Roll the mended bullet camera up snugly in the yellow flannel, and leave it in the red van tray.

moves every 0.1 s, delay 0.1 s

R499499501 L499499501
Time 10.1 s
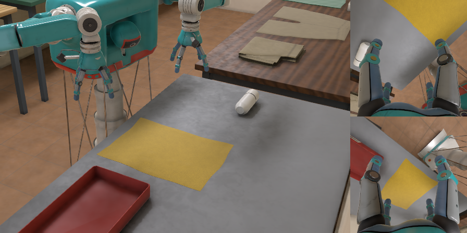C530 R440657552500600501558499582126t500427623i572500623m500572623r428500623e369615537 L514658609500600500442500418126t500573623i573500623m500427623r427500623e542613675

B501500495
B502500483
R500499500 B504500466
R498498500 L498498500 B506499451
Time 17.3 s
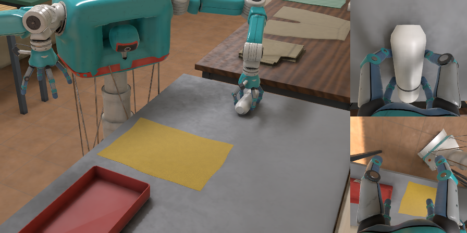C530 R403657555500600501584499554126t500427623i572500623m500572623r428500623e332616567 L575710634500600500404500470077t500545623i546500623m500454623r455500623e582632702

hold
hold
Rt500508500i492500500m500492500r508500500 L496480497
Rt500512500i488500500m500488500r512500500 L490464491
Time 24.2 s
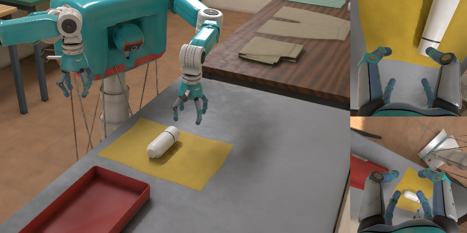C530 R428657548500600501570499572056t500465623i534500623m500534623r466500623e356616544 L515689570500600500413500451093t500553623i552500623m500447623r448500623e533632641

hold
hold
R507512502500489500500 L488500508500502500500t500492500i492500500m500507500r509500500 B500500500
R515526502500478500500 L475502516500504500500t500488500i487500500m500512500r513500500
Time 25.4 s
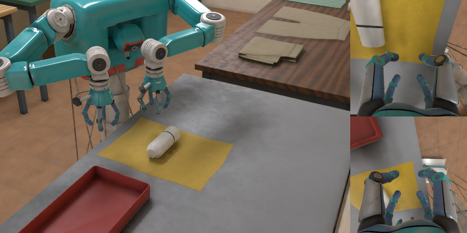C530 R446690550500600500485500599056t500465623i534500623m500534623r466500623e375644536 L480695594501600500405501468056t500535623i534500623m500466623r466500623e534637642

R511537502500483500500 L479523514
R505537501 L491528507500501500500r496500501e494520501
R501531501 L497524502
R500522500 L499518501m500499500
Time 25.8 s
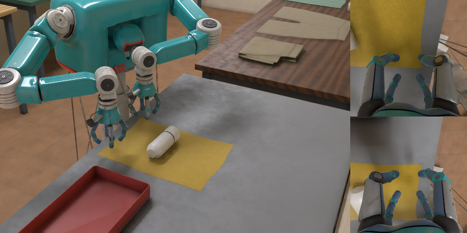C530 R450706550500600500471500596056t500465623i534500623m500534623r466500623e378653538 L475706598500600500404500471055t500534623i534500623m500466623r466500623e531644642

R500511500 L500509500
Li501500500
hold
hold
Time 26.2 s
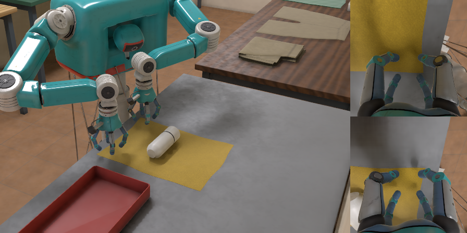C530 R450709550500600500471500596056t500465623i534500623m500534623r466500623e378654539 L475709598500600500404500471055t500534623i534500623m500466623r465500623e531646642

R499504501 L500504501
R500513502 L499513502
R500514502 L498515502
R500508501 L498508501
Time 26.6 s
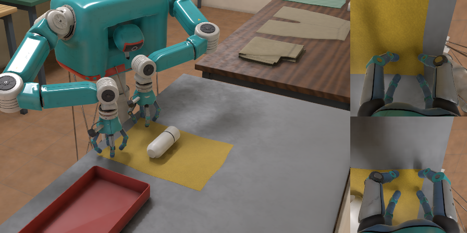C530 R450713550500600500471500596056t500465623i534500623m500534623r466500623e378657540 L475713598500600500404500471055t500534623i535500623m500466623r465500623e530648643

R500502501 L499502500
R500500501
hold
Lt500501500
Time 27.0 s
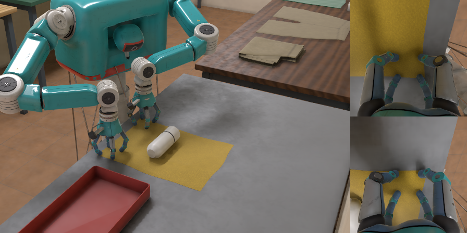C530 R450714550500600500471500596056t500465623i534500623m500534623r466500623e378657540 L474714598500600500404500471055t500534623i535500623m500465623r465500623e530648643

R499500500m500501500
hold
Rr499500500
Rt500505500i495500500m500496500r505500500 Lt500495500i496500500m500505500r504500500
hold
Ri495500500m500496500 Lt500495500i496500500r504500500
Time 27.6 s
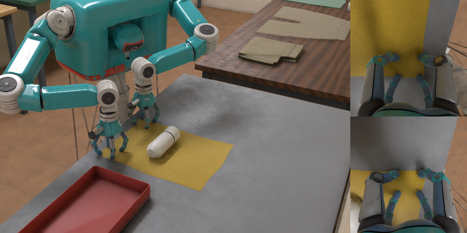C530 R450714550500600500471500596051t500469623i532500623m500533623r468500623e378657540 L474714598500600500404500471051t500532623i533500623m500468623r467500623e530648643

Rt500505500i495500500m500495500r505500500 Lt500495500i496500500m500504500r504500500
Ri495500500r505500500 Lt500495500i496500500m500504500r504500500
R499501500t500504500i495500500m500495500r505500500 Lt500495500i496500500m500504500r504500500
Rt500504500i495500500m500495500r505500500 Lt500494499i496500500m500504500r504500500
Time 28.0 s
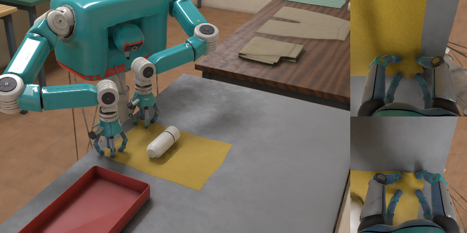C530 R450714551501600500471500596043t500473623i526500623m500530623r471500623e378657540 L474714598500600499404500471043t500528623i528500623m500472623r472500623e530648643

Rt500504500i495500500r505500500 Li496500500m500504500r504500500
Rt500504500i495500500m500495500r506500500 Lt500494499i496500500m500504500r504500500
R499500499t500504500i495500500m500495500r506500500 Lt500495500i496500500m500504500r504500500
Rt500504500i495500500m500495500r506500500 Li496500500m500504500r504500500
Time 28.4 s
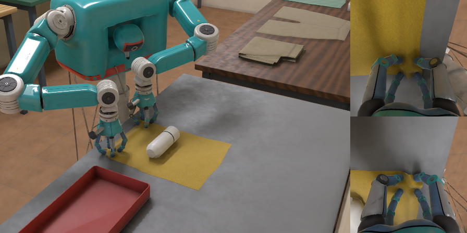C530 R450714551501600501471500596034t500478623i521500623m500525623r474500624e378657540 L474714598500600499404500471033t500522623i525500623m500476623r476500623e530648643

R498501500t500504500i495500500m500495500r506500499 L499501501t500496500i495500500m500504500r504500500
R498501500t500504500i495500500m500495500r502500499 Lt500496500m500504500r504500500
Rt500504500i495500500m500495500 Lt500496500i495500500m500504500r504500500
Rt500504500i495500500m500495500 L500500502t500496500i495500500m500504500r504500500
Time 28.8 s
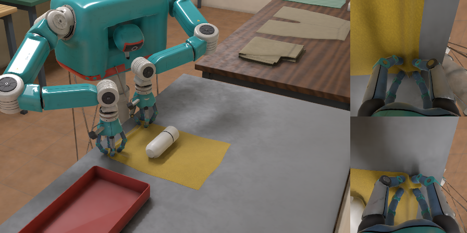C530 R450714551501600500471500596025t500483623i516500623m500521623r476500623e378657540 L474714598500600499404500471025t500518623i523500623m500480623r480500623e530648643

Rt500505500i495500500m500495500 Lt500495500i495500500m500504500r504500500
Rt500505500i495500500m500495500 L500501501t500495500i495500500m500504500r504500500
Rt500505500i495500500m500495500 Lt500495500i495500500m500504500r504500500
R499500499t500505500i495500500m500494500 Lt500495500i495500500m500504500r504500500
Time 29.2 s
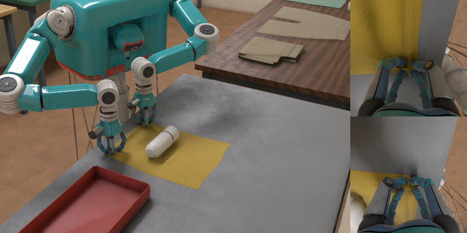C530 R450714551500600501471500596016t500488623i511500623m500517624r477500623e378657540 L474713598500600499404500471016t500514623i518500623m500484623r484500623e530648643

Rt500505500i494500500m500499500 Lt500494499i494500499m500504500r504500500
Rt500506499i493500499 Lt500499499i494500499m500505500r505500500
Rt500507499i497500499 Li494500499m500505500r505500500
Rt500508495i489500494m500489495r508500497 L500500501i494500500m500505500r505500500
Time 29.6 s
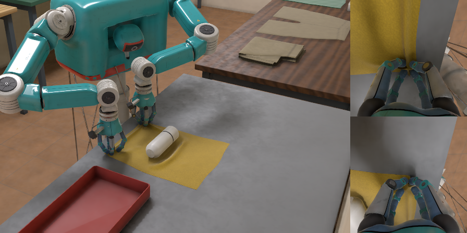C530 R450713551500600500471500596014t500489625i509500625m500517624r477500623e378657540 L474713598500600499404500471011t500512623i515500624m500488623r487500624e530648643

Rt500518488i475500483m500475486r522500489 L500501501i494500500m500506500
R499501500t500526481i465500471m500465476r532500480 L500501501i492500499m500507499r501500499
R499500500t500527480i463500468m500469476r528500481 Li496500498m500504499r503500499
Ri464500469m500472478r518500488 L500501501t500490495i482500490m500517490r518500490
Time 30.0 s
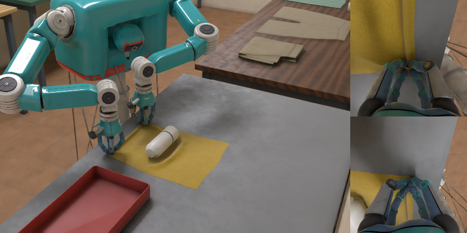C530 R450714551500600500471500596004t500491624i508500623m500508620r493500616e378657540 L474713598500600499404500471010t500513623i513500625m500490625r486500625e530648643

Lt500481489i470500479m500528479r530500480
R499501499 Lt500475483i463500469m500535469r537500469
Lt500479485r535500471
Li466500471m500533471
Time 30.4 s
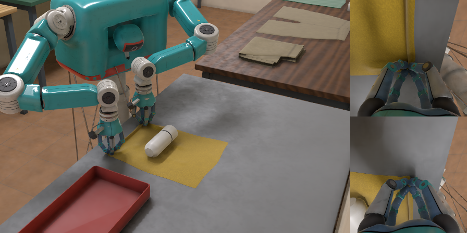C530 R450714551500600500471500596004t500491624i508500623m500508620r493500616e378657540 L474713598500600499404500471002t500508621i510500623m500492623r491500623e530648643

L500501502
R499500500
hold
hold
hold
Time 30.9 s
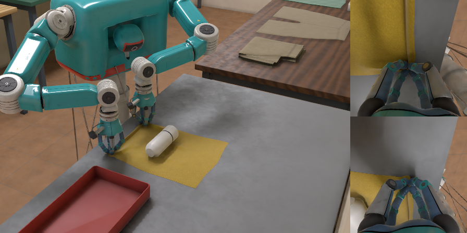C530 R450714551500600500471500596004t500491624i508500623m500508620r493500616e378657540 L474713598500600499404500471002t500508621i510500623m500492623r491500623e530648643

R501487499 L502487499
R504476498 L504475497
R503479498 L504480498
L502492500
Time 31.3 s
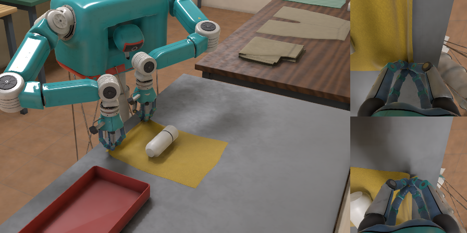C530 R451707550500600500471500596003t500491624i508500623m500507620r493500616e380654538 L475707597500600499404500471002t500508621i510500623m500492623r491500623e531644642

L500498501
hold
hold
hold
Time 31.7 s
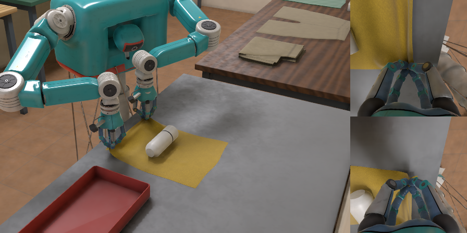C530 R451707550500600500471500596003t500491624i508500623m500507620r493500616e380654538 L476707597500600500404500471002t500508621i510500623m500492623r491500623e532644642

hold
hold
hold
hold
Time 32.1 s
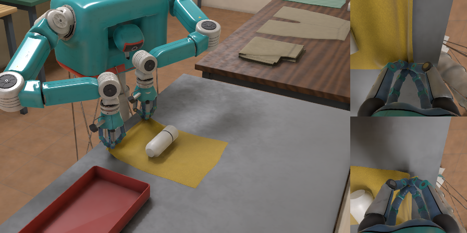C530 R451707550500600500471500596003t500491624i508500624m500507620r493500616e380654538 L476707597500600500404500471002t500508621i510500623m500492623r491500623e532644642

hold
hold
hold
hold
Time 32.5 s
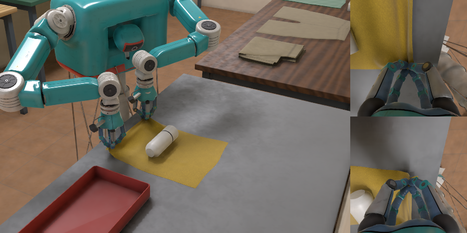C530 R451707550500600500471500596003t500491624i508500624m500507620r493500616e380654538 L476707597500600500404500471002t500508621i510500623m500492623r491500623e532644642

hold
hold
hold
hold
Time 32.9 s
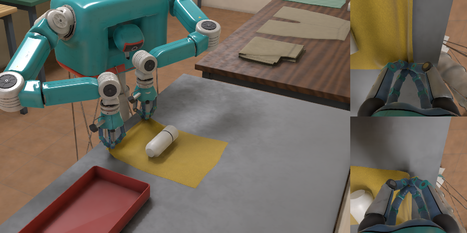C530 R451707550500600500471500596003t500491624i508500624m500507620r493500616e380654538 L476707597500600500404500471002t500508621i510500623m500492623r491500623e532644642

hold
hold
hold
hold
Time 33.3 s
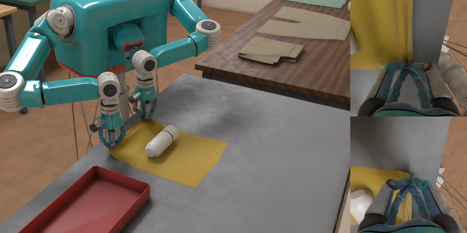C530 R451707550500600500471500596003t500491624i508500624m500507620r493500616e380654538 L476707597500600500404500471002t500508621i510500623m500492623r491500623e532644642

hold
hold
hold
hold
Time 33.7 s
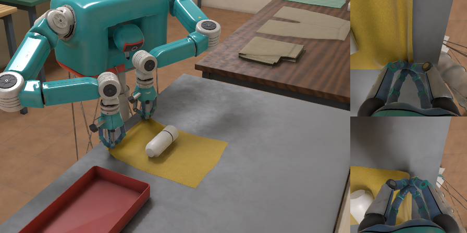C530 R451707550500600500471500596003t500491624i508500624m500507620r493500616e380654538 L476707597500600500404500471002t500508621i510500623m500492623r491500623e532644642

hold
hold
hold
hold
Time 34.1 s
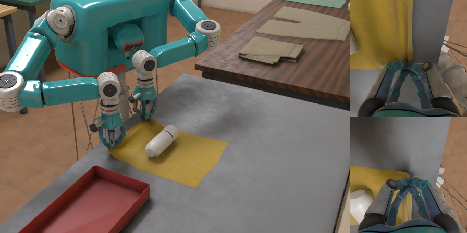C530 R451707550500600500471500596002t500491624i508500624m500507620r493500616e380654538 L476707597500600500404500471002t500508621i510500623m500492623r491500623e532644642

hold
hold
hold
hold
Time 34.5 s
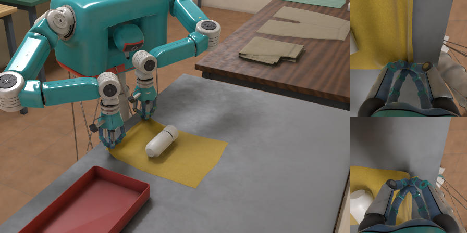C530 R451707550500600500471500596002t500491624i508500624m500507620r493500616e380654538 L476707597500600500404500471002t500508621i510500623m500492623r491500623e532644642

hold
R501497500 L501496500
R511486495 L511486495
R522473489 L523474489
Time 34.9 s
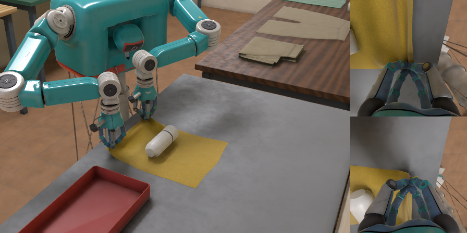C530 R453705549500600500471500596002t500491624i508500624m500507620r493500616e381654538 L477704596500600500404500471002t500508621i510500623m500492623r491500623e533643642

R530467485 L531468485
R533468483501500499500 L534468483
R536475481505500497500 L537474482495500503500r533500472
R539484480510500495500 L540484481490500505500
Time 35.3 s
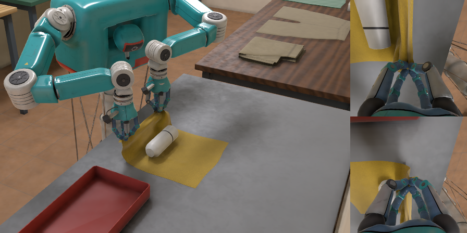C530 R467693541502600504471497596002t500492623i508500624m500507620r493500616e395650535 L491692588498600497404497471002t500508621i510500623m500492623r491500623e539635645

R541496479513500493500 L543497480486500506500
R540507479514500493500 L542507480486500507500
R536512481511500494500 L538512482488500506500
R534513482508500495500 L535512484491500504500
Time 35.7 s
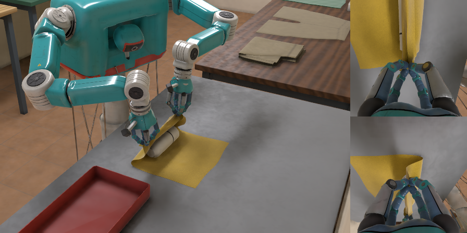C530 R485694532511597523470482594002t500492623i508500624m500507620r493500616e408651536 L509694578488597478405482473002t500508621i510500623m500492623r491500623e549639654

R529514485506500496500 L529513487493500503500
R523515488506500496500 L524515489493500503500
R518517490505500497500 L520518491494500503500
R515519492504500497500 L516519493495500502500
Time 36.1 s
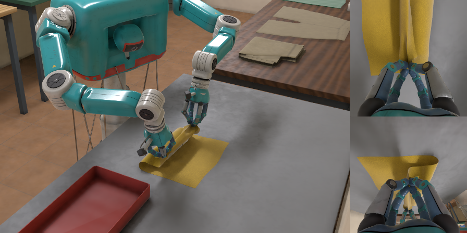C530 R496701527516593532468475591002t500492623i508500624m500507620r493500616e421653540 L520701573483594469407475475002t500508621i510500623m500492623r491500623e551645658

R510521495 L510521495
R505521497 L505521497
R499518500 L498518501
R493514504 L493514505
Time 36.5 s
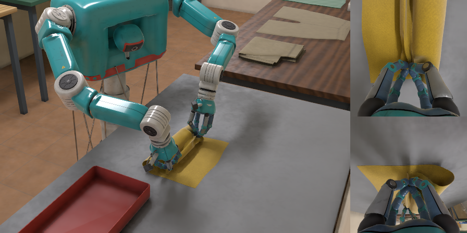C530 R499711525518593533468473591002t500492623i508500624m500507620r493500616e426655543 L523710571482593467407473475002t500508621i510500623m500492623r491500623e549650658

R487507507 L487508507
R484502507 L485502508
R489500505 L490500506
R496499502
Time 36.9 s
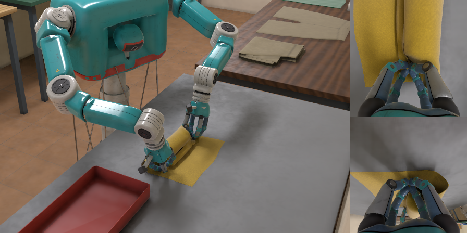C530 R494713527518593533468474591002t500492623i508500624m500507620r493500616e419658541 L518712573482593467407474476002t500508621i510500623m500492623r491500623e550651659

hold
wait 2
L500499500500500500500
hold
L499499501
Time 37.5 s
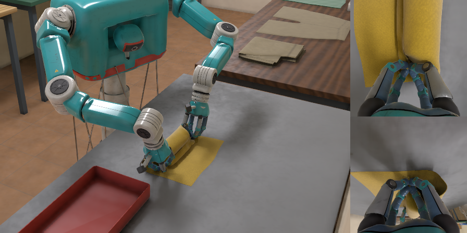C530 R494713528518593533468474591002t500492623i508500624m500507620r493500616e419658541 L518712573482593467407473476002t500508621i510500623m500492623r491500623e550651659

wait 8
Rt500518487i472500478m500480485r510500494 Lt500487490i474500479m500525480r525500480
Rt500498496i496500493m500502497r493500502 Lt500505499i496500494m500502495r503500495
Rt500480500i519500499m500521503r477500507 Lt500521502i518500500m500480500r481500500
Rt500480500i524500499m500526503r474500507 Lt500524503i523500501m500474501r476500501
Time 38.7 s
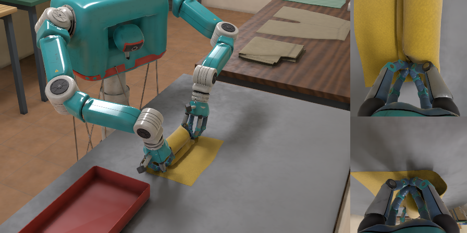C530 R494713528518593533468474591005t500490622i510500623m500509620r491500617e419658541 L518712573482593467407473476005t500510620i511500622m500491621r490500621e550651659

Rt500475502i527500501m500528504r477500506 L499498500t500525503i526500502m500473502r473500502
Rt500482501i515500501m500518501r489500502 Li514500501m500484501r485500501
Rt500486501i510500501m500513500r496500500 Lt500510500i505500500m500490501r489500501
Rt500489501i507500501m500510500 Li499500500m500493501r491500501
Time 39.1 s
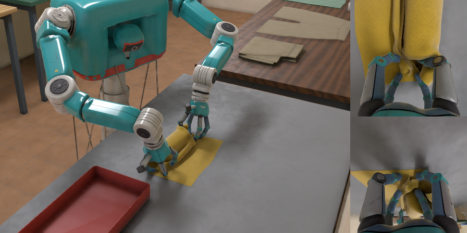C530 R494712527518593533468474591048t500470622i530500622m500531623r467500624e419658541 L518712574482593467407474476049t500532622i534500623m500470622r470500622e550651659

Ri507500502 Lm500493501r491500502
Rt500496501i501500500m500502500r504500499 Lt500502501i497500499m500499501r498500501
Rt500504500i492500498m500492498r511500497 Lt500496500i491500498m500507499r506500499
Rt500511498i483500495m500482495r519500494 L499499499t500491498i485500495m500514496r513500497
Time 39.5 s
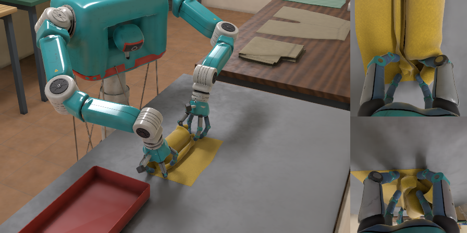C530 R494712527518593533468474591052t500467621i531500622m500533622r469500623e419658541 L518712574482593467407474476050t500533622i532500623m500469622r470500622e550651659

R501489497t500515496i478500492m500478492r522500491 L503488502t500490498i486500496m500514496r514500497
R501472491t500510497i486500495m500485495r514500495 L509472507t500494499i493500499m500507499r508500499
R499457491t500493504i513500505m500512505r486500505 L510456511t500505502i510500503m500489503r490500503
R495454498t500487505i520500507m500519507r479500507 L507449514501500499500t500509503i514500504m500485504r485500504
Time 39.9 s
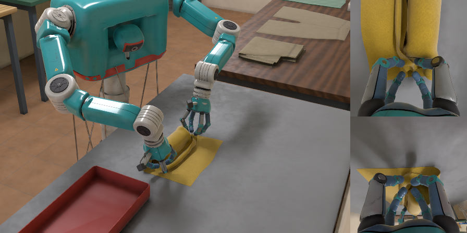C530 R494705525518593533468474591019t500481618i512500616m500513616r489500616e419653539 L521704575482593467407474476029t500524621i519500620m500482619r482500620e554646662

R484463509499499503500 L510456527505500497500t500508502r487500503
R471477519497497506500r490500502 L516471543510501496500
R464488525496496507500 L521481552512501495500
R462493527495496507500 L522484554511501494500
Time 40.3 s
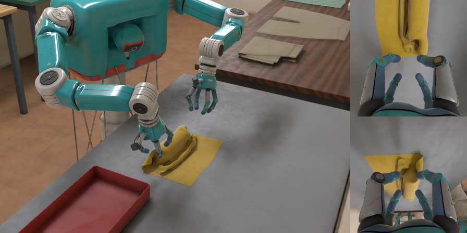C530 R485692530512595530467475591051t500468623i532500623m500532623r468500623e408649536 L527689589487596476405481474051t500532623i532500623m500468623r468500623e563635671

R461496527496497507500 L521486554511501494500
R461497528496497508500 L521487553512502495500
R461497528496496508500 L519488547511502496500
R462497527496496507500e475489497 L516490539509501496500
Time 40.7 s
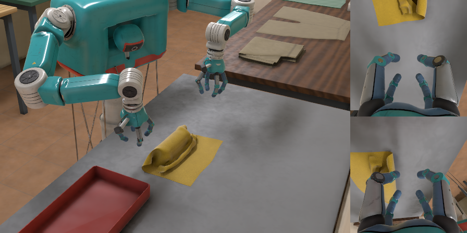C530 R469691542500597524465477591052t500467623i532500623m500532623r468500623e396648534 L537683612495600491404493474052t500532623i533500623m500467623r468500623e569628684

R462497526496496507500e477487497 L512492531507500496500
R464496525496496507500e482491499 L508494523505500498500
R470497521497497506500e486490499 L505496514503501499500
R478498516498498505500e490486498
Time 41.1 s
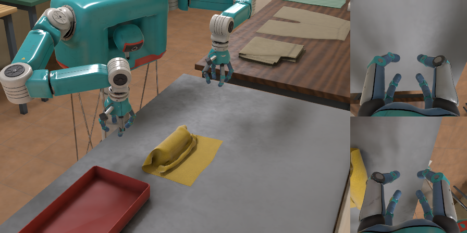C530 R453690553489598518462479590052t500467623i532500623m500532623r468500623e387643534 L543680624500600500403500474052t500532623i533500623m500467623r468500623e571625691

R487498509e496490499
Re499496500
R499499501
hold
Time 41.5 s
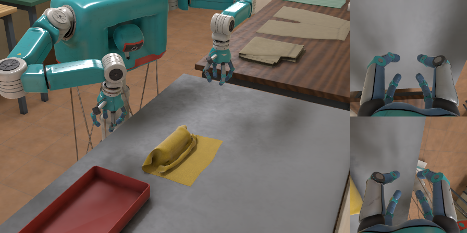C530 R448690556485598516462479590052t500467623i532500623m500532623r468500623e385641534 L543680624500600501403500475052t500532623i533500623m500467623r468500623e571625691

hold
B501500507
B504500521
L500499501 B507501538
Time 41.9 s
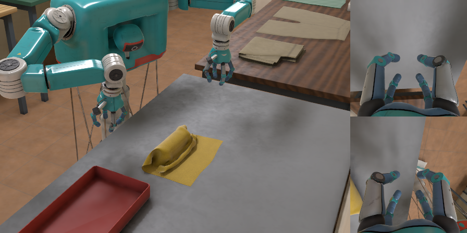C530 R450690556485597516461479590052t500467623i532500623m500532623r468500623e389641532 L544680625500600501403500474052t500532623i533500623m500467623r468500623e571625693

R501498501 L501499501500499500500 B510502553
R502499500 L501499501 B512503561
R502499500500499500500 B513505563
B513507559
